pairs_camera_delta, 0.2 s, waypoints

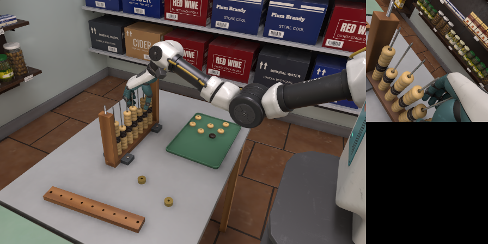R -155 -55 982, -5 82 56, -100 -6 0, 32, tips 14 23 124, 21 71 126, 3 70 125, -12 69 122, -28 70 109. Base. Camera 650, 4 -82 -57

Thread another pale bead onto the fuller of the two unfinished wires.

position x=+0 y=-1 z=-1 grip=+1 thumb thumb_x=+0 thumb_y=+0 thumb_z=+0 index index_x=+0 index_y=+0 index_z=+0 middle middle_x=+0 middle_y=+1 middle_z=+0 ring ring_x=+0 ring_y=+1 ring_z=+0 little little_x=+0 little_y=+2 little_z=+0 | base forward=+0 left=+0 turn_left=+0.0
